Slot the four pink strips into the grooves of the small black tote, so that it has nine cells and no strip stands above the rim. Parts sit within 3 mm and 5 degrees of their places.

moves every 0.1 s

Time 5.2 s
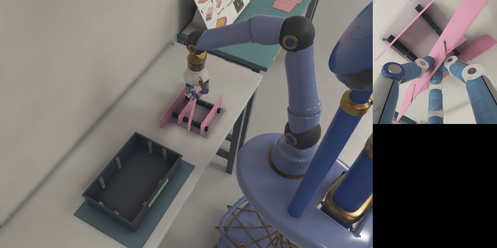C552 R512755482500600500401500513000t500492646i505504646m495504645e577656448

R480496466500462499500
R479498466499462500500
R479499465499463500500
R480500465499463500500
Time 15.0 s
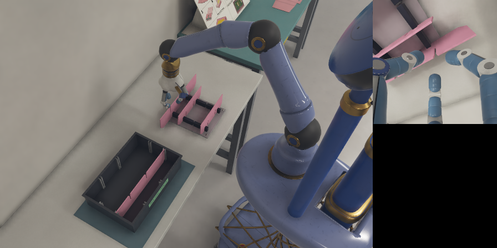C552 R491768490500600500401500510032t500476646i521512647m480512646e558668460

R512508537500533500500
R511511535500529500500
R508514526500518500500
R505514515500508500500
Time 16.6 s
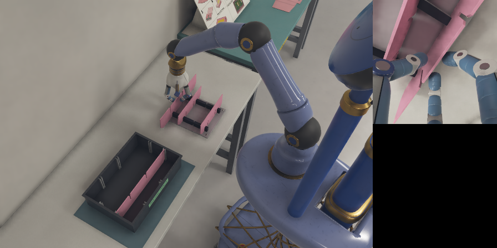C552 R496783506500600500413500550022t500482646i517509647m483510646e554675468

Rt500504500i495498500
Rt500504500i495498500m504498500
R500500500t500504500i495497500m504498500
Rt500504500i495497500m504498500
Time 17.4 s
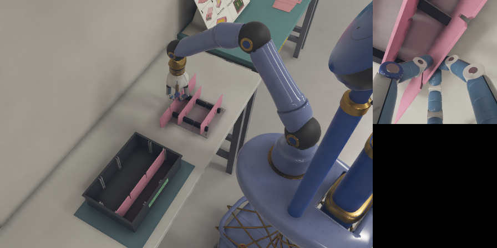C552 R496783506500600500413500550005t500489647i507505647m490506647e554675468

R500486500m504497500
R501477499i500499500m504497500
R501469499t500507497i492495495m507496496
R500462500t500518490i478487483m521488484
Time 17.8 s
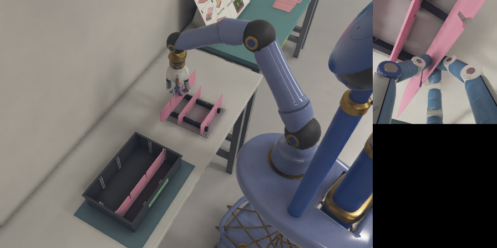C552 R496772505500600500413500550002t500488647i506503647m493503647e557672466

R499458498t500528481i467481468m532482469
R494461487t500530479i465480464m534481466
R487469473
R478479458499500500500t500528480
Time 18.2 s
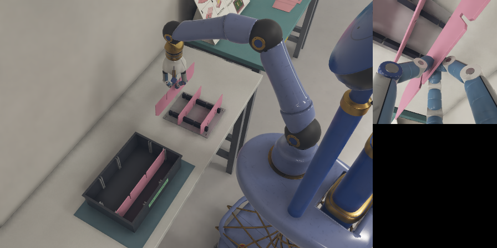C552 R492757498500600500413499550000t500490646i504503646m495503645e559667460

R474487448499501500500
R472494444499501500500
R471498443
R471500443498500501500
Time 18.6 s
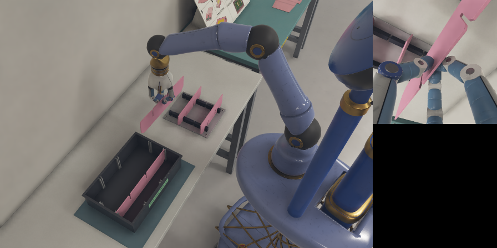C552 R480755475499600499414500551000t500490645i504503646m495503645e555666452

R471500442
R471499442e484506487
R471499443499501501500
R471500443
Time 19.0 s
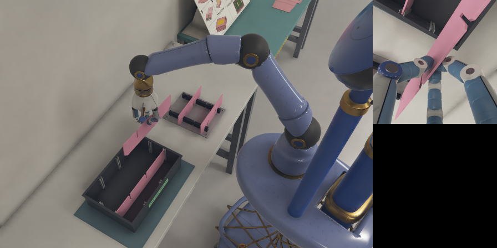C552 R468755451499600498414500551000t500490645i504503646m495503645e548668446

R471500442
R471501442499500501500
R472503445498500502500
R475506452
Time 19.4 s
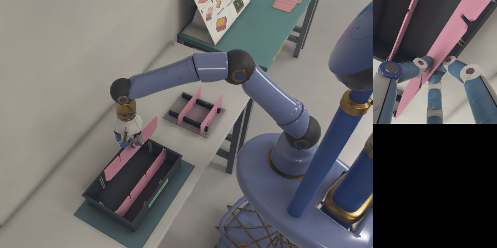C552 R457755429498600497414500552000t500490645i504503646m495503645e538674437

R480509460
R487511473
R492512485
R497507495
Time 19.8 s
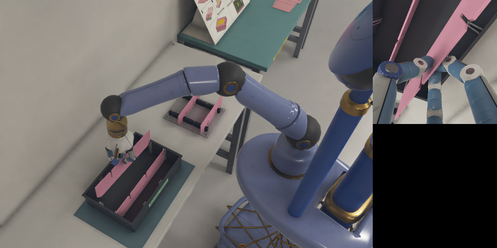C552 R451760417497600497414499552000t500490645i504503646m495503645e532680431

R499503499
hold
hold
R500501501501500499500
R499502501504500498500
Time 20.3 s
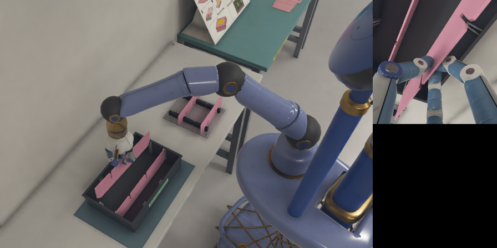C552 R451761417497600497414499552000t500490645i504503646m495503645e532681431

R498504501506499497500
R498505501
R500506501
R501505501
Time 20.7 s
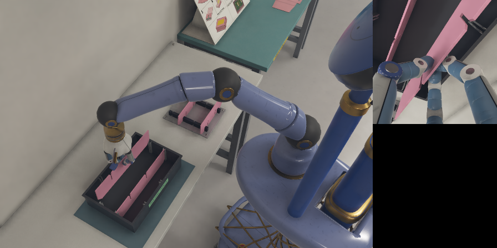C552 R450763417500600502414499551000t500490645i504503646m495503645e530684429

R500505500
R500506500
R500506500
R501505500
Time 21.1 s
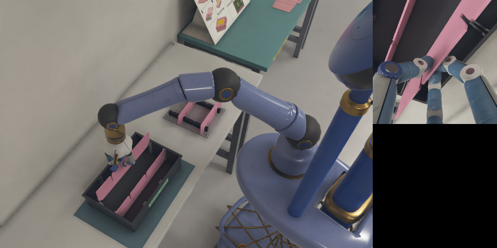C552 R450766417500600502414499551000t500490645i504503646m495503645e529684429

R500505500
R500506500
R501505501501500500500
R502504502
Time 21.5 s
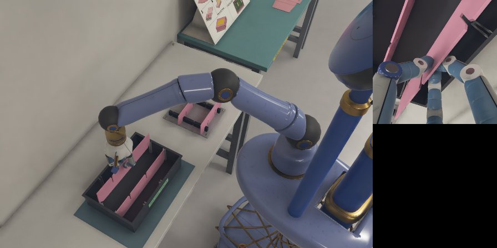C552 R451768418500600503414499551000t500490645i504503646m495503645e529684429

R501504502
R500504501501500499500
R500504499502500499500
R500505499502500499500
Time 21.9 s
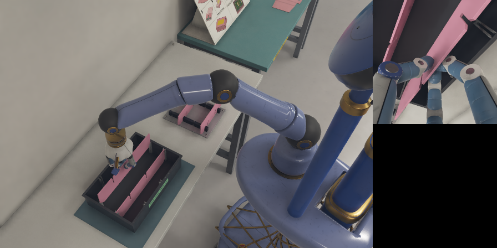C552 R451769418501600504414499551000t500490645i504503646m495503645e528685428

R500505499502500499500
R499504499
R499503499
hold
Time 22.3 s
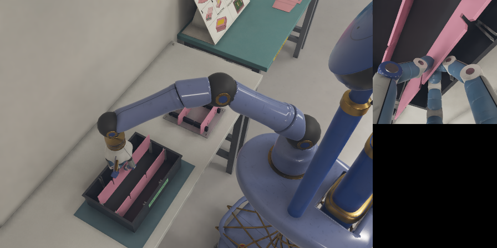C552 R451771417502600506414498551000t500490645i504503646m495503645e527687427

hold
hold
R500505500501500500500
R500510500
R501516499
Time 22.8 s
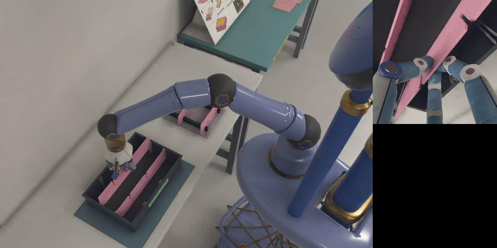C552 R450774417502600507414498551000t500490645i504503646m495503645e526688427

R501518500
R500517500
R500514500
R500511500
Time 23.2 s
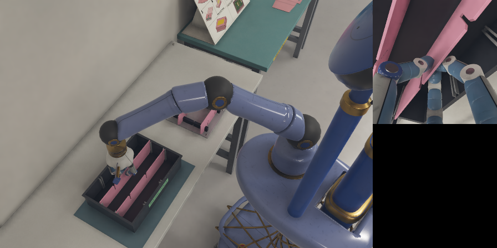C552 R451780417502600507414498551000t500490645i504503646m495503645e525690427

R500507501t500522486i472484476m526485477
R500503500t500508496i489494493m510494494
Rt500499500i501500500m499500500
Rt500499500i501500500m499500500
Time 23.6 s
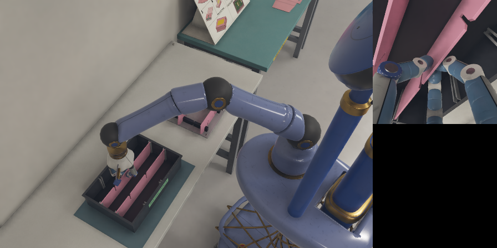C552 R451783417502600507414498551000t500489646i505503646m494503646e525691427

R500501500500500499500t500499499i501500499m499500499
Rt500498499i502500499m499500499
Rt500497499i503501499m498501499
Rt500497500
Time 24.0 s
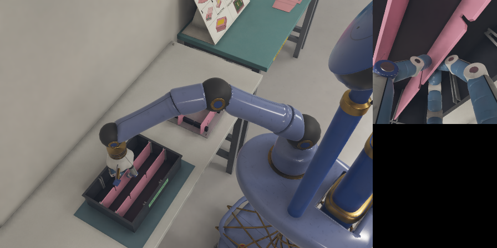C552 R451783417503600507414499551005t500487645i507505646m492505646e524691427

Rt500499500
Rt500502500
Rt500503500
hold
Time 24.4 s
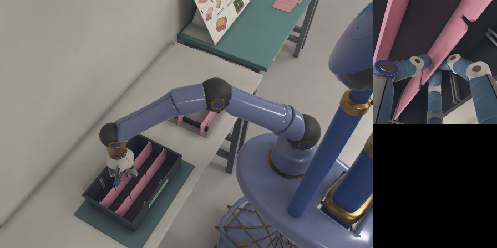C552 R451783417503600507414499551007t500487645i509505646m490505645e524691427

hold
R500492501
R500485501t500498500i503502500m496502500
R501477501t500491501i510506501m491505501
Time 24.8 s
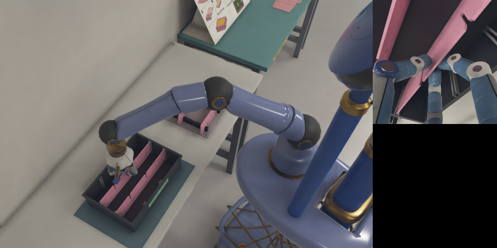C552 R451779417503600507414499551010t500486645i510506646m489506645e525690427

R503473503t500490501i511506501m490506501
R510474513t500492501m492505501
R519478526
R528484540499500500500t500498500i502501500
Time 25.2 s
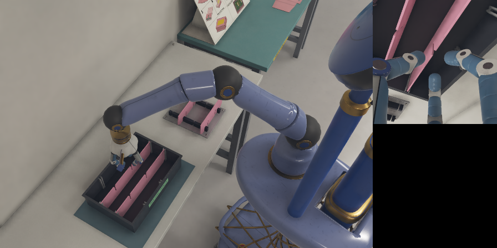C552 R456769425502600507414498551030t500477647i520512647m480512646e530682430

R534490549
R537495553499500500500
R537498553498500500500
R537499553
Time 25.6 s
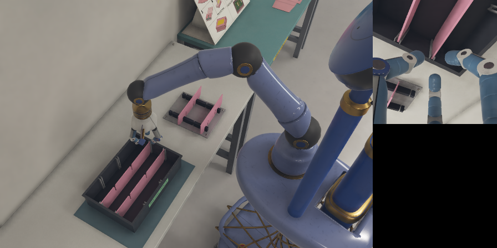C552 R469767444501600505414498550032t500476646i520512646m479512646e543671440

R538500554499500500500
R538500554499500500500
R538500554
R537500554499500499500
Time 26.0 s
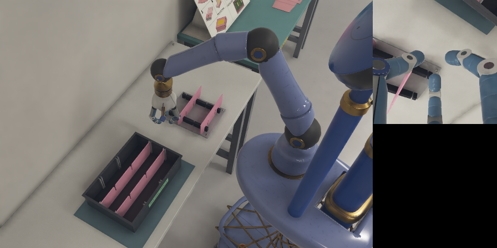C552 R487767469500600503414499550032t500476646i520512646m479512646e555665448

R537501553499500500500
R537502553499500500500e520497520
R536504551499500500500
R531508546499500500500
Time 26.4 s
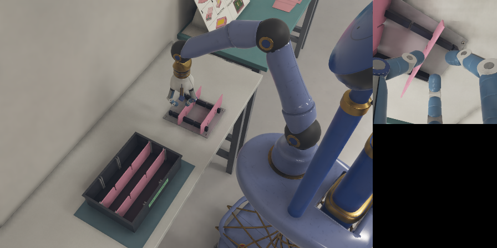C552 R502769491499600500414499550032t500476646i520512646m479512646e563663456

R526512537
R517514524
R509514513
R503509505
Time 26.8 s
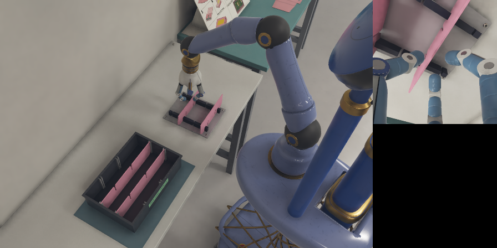C552 R508774500500600500413500550032t500476646i520512646m479512646e565665461

hold
hold
hold
R499503499
R499507498
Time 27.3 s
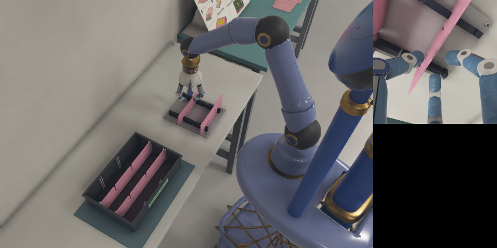C552 R508775500500600500413500550032t500476646i520512646m479512646e564665462

R499509498
R500510499t500502500i498499500m502499500
R500509500t500505500i496498500m504498500
R500508500
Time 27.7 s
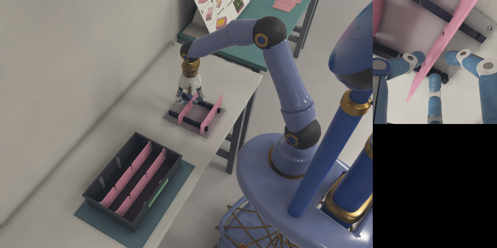C552 R508779499500600500413500550030t500477646i520512646m480512646e562667463

R500505500t500505500i496497500m504498500
Rt500505500i496497500m504497500
Ri496497500m504497500
Rt500505500i496498500m504497500
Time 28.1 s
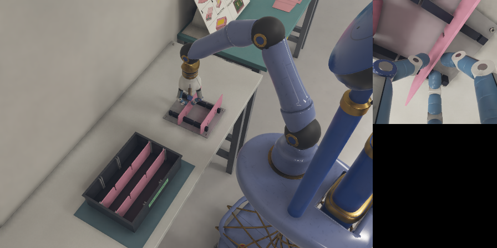C552 R508780499500600500413500550017t500484646i515508647m485508647e562667463

R500500500t500505500i495498500m504498500
Ri495498500m504498500
Rt500505500i495497500m505498500
Rt500505500i495497500m505497500
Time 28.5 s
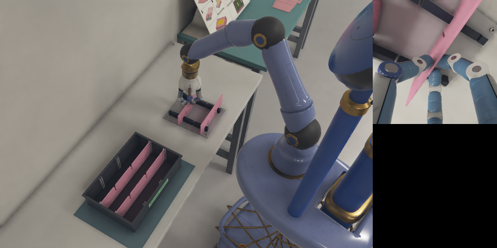C552 R508780499500600500413500550007t500489647i510506647m490506647e562667463

R500498500t500499500i499499500m505497500
R500492500t500499499m505496499
R500485500t500508496i491494495m508494495
R501476500t500521489i477486483m521487483
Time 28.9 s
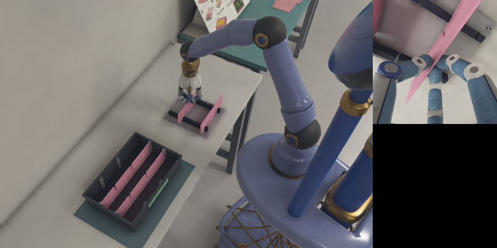C552 R508778499500600500413500550004t500488647i508505647m493505647e563666462

R500468500t500530481i467481470m531481470
R500460498499499500500t500531478i466479465m533480465
R498456495499498500500m533480466
R490461483499492500500i467479466
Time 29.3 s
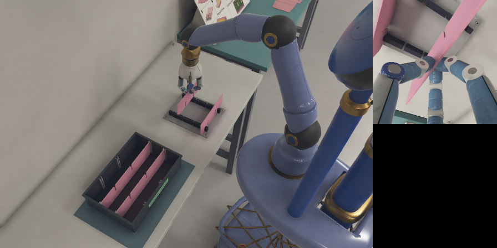C552 R508762499499600500413499549000t500492646i505504646m495504646e568661457

R482471468499484499500m532480467
R473482454499475499500
R468490446499469500500
R466496442498466500500
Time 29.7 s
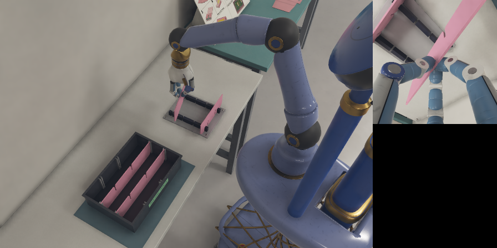C552 R498753481500600499402500518000t500492646i505504646m495504646e567660451

R466499441498466500500
R466500442498466500500
R466500442497466500500
R466499442497466500500
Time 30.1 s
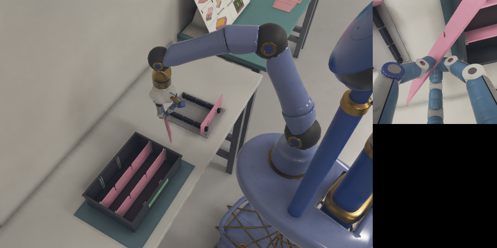C552 R485752460502600497403501475000t500492646i505504646m495504646e559663449

R466500441498466500500
R466501442499466499500
R467503443499467499500
R470507449498472500500
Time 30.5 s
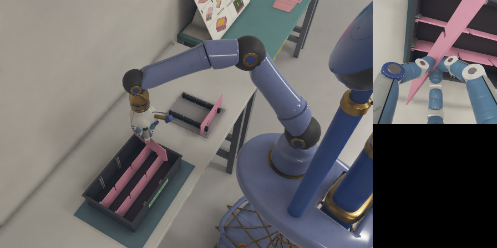C552 R469753432506600496431501428000t500492646i505504646m495504646e544671445

R476510458499478500500
R484512472499487500500
R491513484499494500500
R496509494
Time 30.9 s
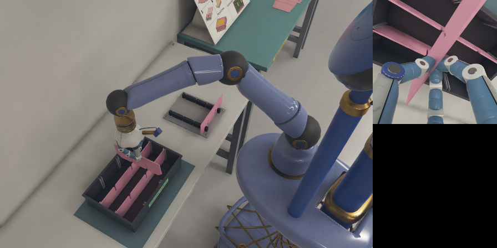C552 R462758419508600496448501414000t500492646i505504646m495504646e535679441

R499503499500500501500
hold
hold
R500500500500500501500
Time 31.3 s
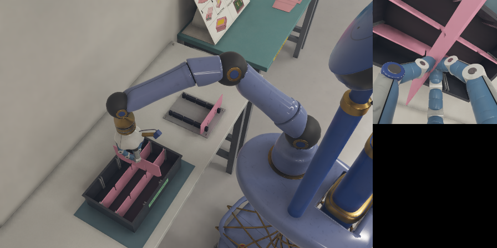C552 R461759419507600496449500414000t500492646i505504646m495504646e534679441

R500502500501500502500
R501504500502500503500
R501505500502500503500
R501505500
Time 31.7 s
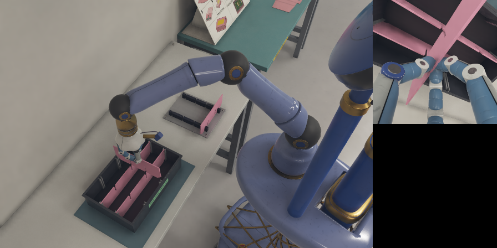C552 R461760419504600498449500414000t500492646i505504646m495504646e536678440

R500505500
R500506500
R500506500
R500505500
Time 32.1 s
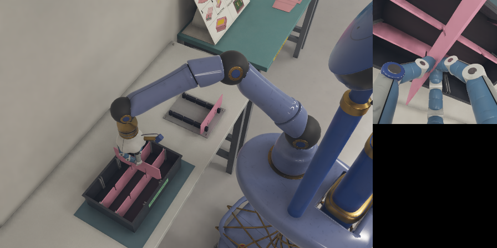C552 R461763419503600499449500414000t500492646i505504646m495504646e535678440

R500505500
R500506500
R500506500
R499505501
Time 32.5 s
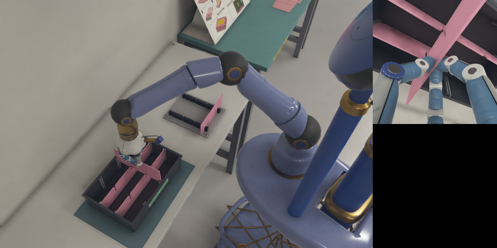C552 R461765419503600498449500414000t500492646i505504646m495504646e535679440

R498504502
R499504501501500501500
R501504500502500503500
R502504499502500503500
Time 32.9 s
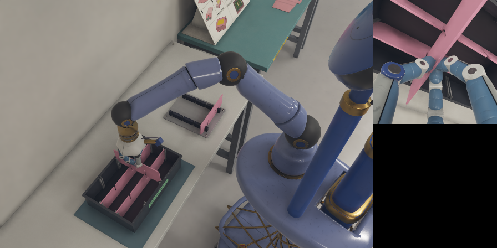C552 R461767419502600500449501414000t500492646i505505646m495504646e535679440

R501504500502500503500
R501504499
R502504499501500502500
R502504499
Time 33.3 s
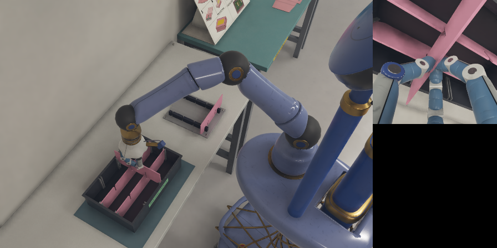C552 R462769419499600502449501414000t500492646i505505646m495504646e536678440

hold
hold
hold
R501504500500500501500
R501510500501500501500
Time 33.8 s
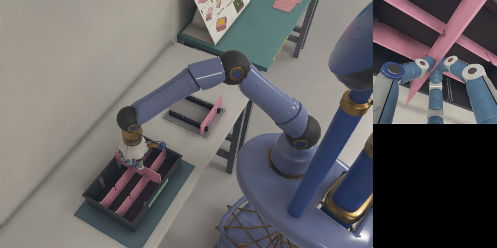C552 R462770419498600502449500414000t500492646i505505646m495504646e536677440

R500515500501500501500e496505503
R500518500
R500518500
R500515500
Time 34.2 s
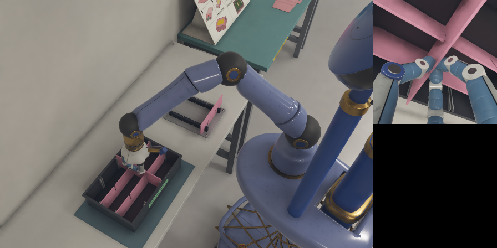C552 R462777419497600503449501414000t500492646i505505646m495504646e534680440

R500511500
R500507500t500523485i473483477m526484477
Rt500508496i490494494m510494494
Rt500499500i501500500m499500500
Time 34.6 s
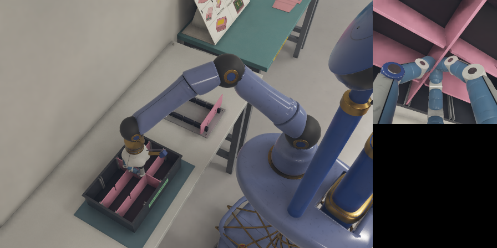C552 R462781418497600503449501414000t500492646i505505646m495505646e533681440

Rt500499500i501500500m499500500
Rt500499499i501500499m499500499
Rt500499499i501501499m499501499
Rt500497499i502501499m498501499
Ri502501500m498501500
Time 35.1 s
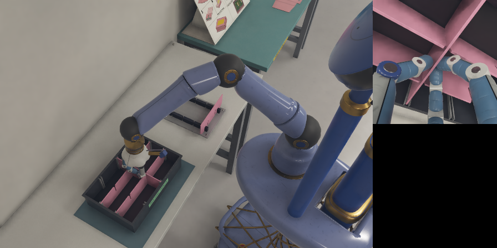C552 R462781418497600503449501414006t500488646i508507646m492507646e533681440

Rt500498500
Rt500501500
Rt500500501i502500500m498500500
Ri503500501m497500501
hold
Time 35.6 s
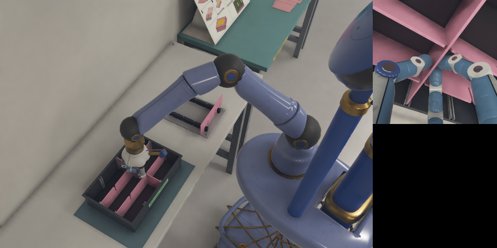C552 R462781418497600503449501414009t500487646i510507646m490507646e533681440

Ri503500501
R501500500m499500500
R501499500i503500501
R500493499
R500485499t500498500i506501501m498501500
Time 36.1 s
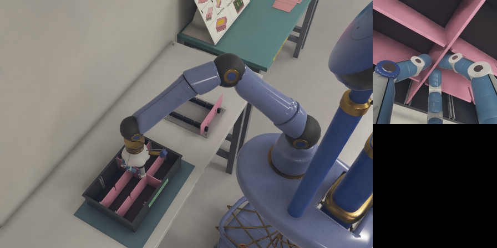C552 R462780419497600503449501414011t500486647i511507646m488507647e533681440

R503477502t500492500i508504500m493504500
R508474508500503500500t500490500i508505500m491505500
R521477521500511500500
R534483535499519499500
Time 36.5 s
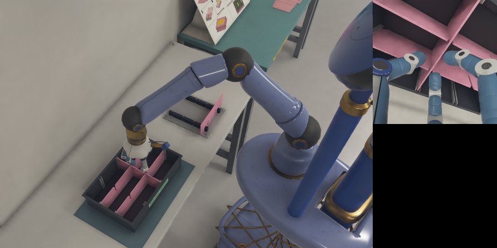C552 R466770422496600503443501418029t500477647i520511647m481511646e540674441

R543489545499527499500
R546494548499531499500
R547498549499533499500
R548500550499534499500
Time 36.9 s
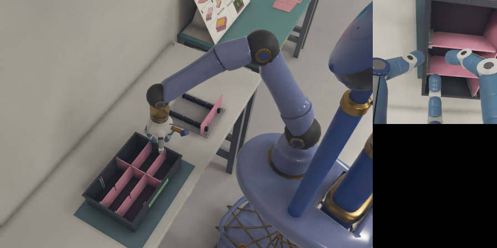C552 R484767441498600503415499448032t500476647i521512647m479512646e556663445

R548500550499534499500
R548500549499534499500
R548500549499534499500
R548501549499534499500
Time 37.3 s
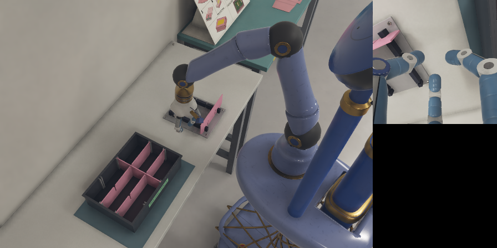C552 R504767462499600502400499494032t500476647i521512647m479512646e570657445

R548502549499533499500
R546504548499532499500
R541507543499528499500
R534512535500522499500
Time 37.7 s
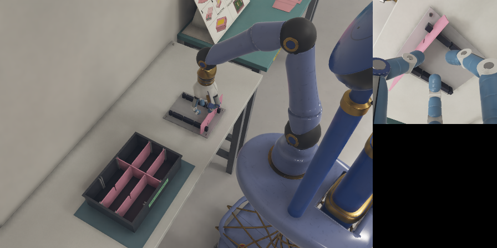C552 R523769481500600500408500539032t500476647i521512647m479512646e577655446

R523515524500513500500
R513515513500505500500
R505509505
hold
